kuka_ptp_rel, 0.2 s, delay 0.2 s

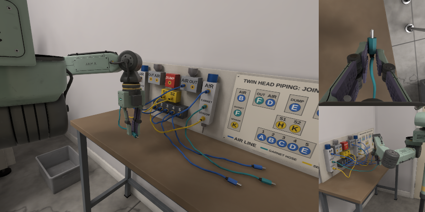R joints -81 94 72 138 -111 -94 45, 519 35 92, -3 -12 -99, -97 25 0, 13. Torso joints 617. Base. Camera 166 -353 353, 76 58 -29, 63 -77 8

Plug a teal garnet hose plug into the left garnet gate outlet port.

PTP_REL {A1 -4.63, A2 2.64, A3 -4.00, A4 -3.74, A5 -3.53, A6 -1.86, A7 -5.01}
GRIP(0.4)
